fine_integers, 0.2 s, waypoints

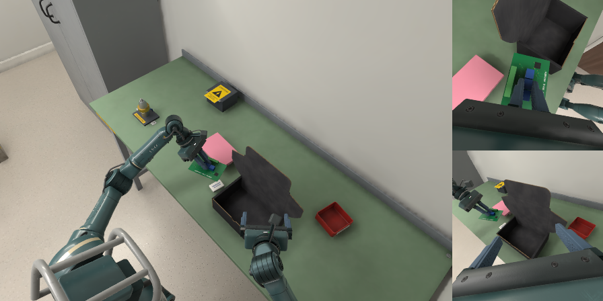R 481 -140 285, 72 47 -51, 57 -82 6, 110. L 589 200 135, 14 -56 -81, -98 -22 -1, 16. Base. Camera 92 -314 1136, 47 39 -79, 64 -77 0
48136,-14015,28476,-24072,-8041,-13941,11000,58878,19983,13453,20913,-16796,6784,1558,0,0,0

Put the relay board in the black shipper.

48140,-14028,28472,-24069,-8039,-13943,11000,57896,15009,14094,20025,-17557,6484,973,-1,-4,2
